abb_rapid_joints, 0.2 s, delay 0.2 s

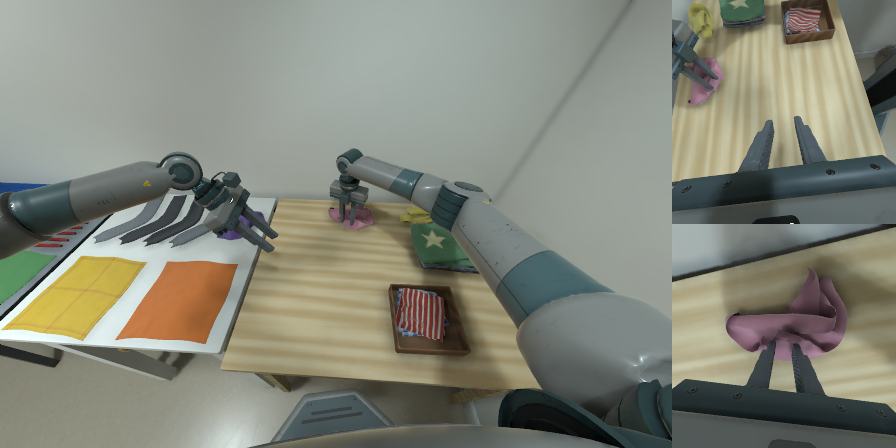R joints 71 16 -79 59 71 -86 72, 744 -123 22, 0 0 -100, -50 -86 0, 28. L joints 81 49 -85 112 -76 66 -40, 539 127 180, -9 -52 -85, -99 14 2, 36. Torso joints 735. Base. Camera 136 -8 660, 68 -8 -73, -11 -99 0
T_ROB_R: MoveAbsJ [71.1,15.9,-78.6,59.2,71.2,-85.5,72.5], vmax, fine, tool0;
T_ROB_R: g_MoveTo 28.4;
T_ROB_L: MoveAbsJ [80.5,49.2,-84.7,111.7,-75.9,65.7,-40.1], vmax, fine, tool0;
T_ROB_L: g_MoveTo 36.1;
Set_torso [734.6];
Set_base [0.0,0.0,0.0];

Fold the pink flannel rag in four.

T_ROB_R: MoveAbsJ [70.9,15.7,-78.6,58.9,71.1,-85.4,72.4], vmax, fine, tool0;
Set_base [-0.2,0.1,0.0];
